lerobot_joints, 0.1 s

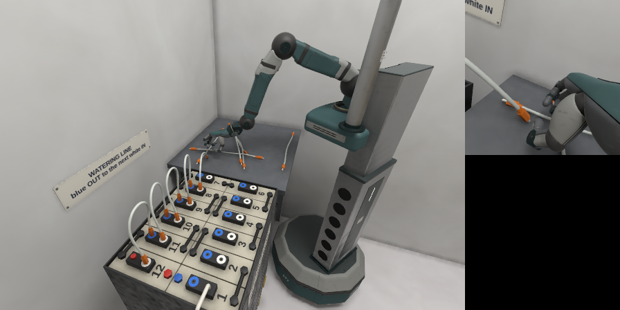R joints -50 59 104 -39 27, 438 502 889, 2 45 -89, 85 46 25, 15, tips 17 25 106, 17 68 108, 6 43 74. Torso joints 744. Base. Camera -427 950 1479, 70 -47 -54, -56 -83 -1
{"j1.pos": -50.5, "j2.pos": 59.1, "j3.pos": 104.3, "j4.pos": -39.2, "j5.pos": 26.9, "grip.pos": 16, "thumb_x.pos": 17.1, "thumb_y.pos": 25.4, "thumb_z.pos": 106.2, "index_x.pos": 17.2, "index_y.pos": 68.5, "index_z.pos": 107.7, "middle_x.pos": 6.3, "middle_y.pos": 43.2, "middle_z.pos": 74.4, "t1.pos": 744.5, "forward.pos": 0.0, "left.pos": 0.0, "turn_left.pos": 0.0}

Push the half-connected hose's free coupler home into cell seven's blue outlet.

{"j1.pos": -50.4, "j2.pos": 63.2, "j3.pos": 101.5, "j4.pos": -43.1, "j5.pos": 27.6, "grip.pos": 16, "thumb_x.pos": 17.1, "thumb_y.pos": 25.5, "thumb_z.pos": 106.2, "index_x.pos": 17.2, "index_y.pos": 68.4, "index_z.pos": 107.8, "middle_x.pos": 6.3, "middle_y.pos": 43.2, "middle_z.pos": 74.5, "t1.pos": 744.5, "forward.pos": -0.1, "left.pos": 0.0, "turn_left.pos": 0.0}
